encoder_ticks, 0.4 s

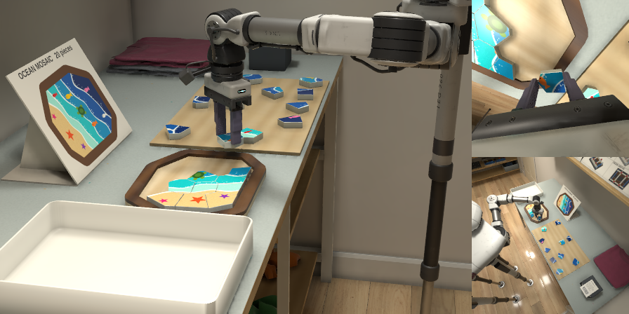R joints -61 104 89 114 77 85 -73, 684 25 71, 0 0 -100, 35 -94 0, 49. Torso joints 549. Base. Camera 939 1526 626, -16 -91 -37, -98 18 -2
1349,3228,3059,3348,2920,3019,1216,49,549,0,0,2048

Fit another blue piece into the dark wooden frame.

1304,3231,3092,3247,2926,3010,1121,43,549,0,0,2048
